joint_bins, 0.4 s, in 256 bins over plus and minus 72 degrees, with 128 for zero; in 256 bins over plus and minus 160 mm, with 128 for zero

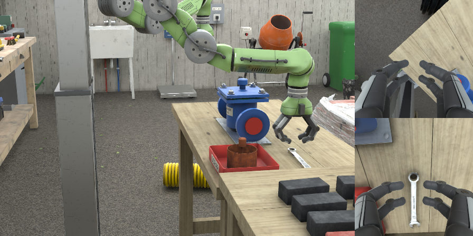R joints 8 27 3 56 147 105 141, 572 -266 841, 0 0 -100, 100 -4 0, 35, tips 18 -25 130, 18 26 131, -18 25 131, -18 -25 130. L joints 34 -20 72 60 122 145 -134, 409 420 1019, 0 0 -100, 74 -67 0, 22, tips 18 19 147, 18 -19 147, -18 -19 146, -18 19 146. Torso joints 838. Base. Camera 1 -1634 1315, 14 95 -26, 99 -14 -1

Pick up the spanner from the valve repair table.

128 130 126 125 130 124 130 70 128 128 128 128 128 128 128 128 128 128 128 128 128 128 128 128 128 128 128 43 128 128 128 128 128 128 128 128 128 128 128 128 128 128 128 128
